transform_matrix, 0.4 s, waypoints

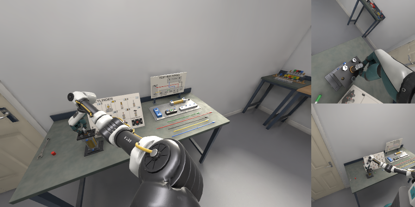R 591 -394 1038, 0 0 -100, 54 84 0, 1, tips 12 35 125, 18 57 126, 7 45 70, -10 41 63, -22 41 56. Base. Head -74 35. Camera 17 -90 1564, 22 -79 -57, -96 -27 0
matrix: -0.843 0.537 -0.002 0.591 0.537 0.843 -0.001 -0.394 0.001 -0.002 -1.000 1.038; gripper: 0.001; thumb: 0.012 0.035 0.125; index: 0.018 0.057 0.126; middle: 0.007 0.045 0.070; ring: -0.010 0.041 0.063; little: -0.022 0.041 0.056
base: 0.000 0.000 0.000
head: -1.300 0.608

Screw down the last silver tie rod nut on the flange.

matrix: -0.843 0.538 -0.003 0.591 0.538 0.843 -0.002 -0.394 0.001 -0.003 -1.000 1.038; gripper: 0.007; thumb: 0.016 0.031 0.125; index: 0.016 0.062 0.126; middle: 0.007 0.045 0.069
head: -1.299 0.608
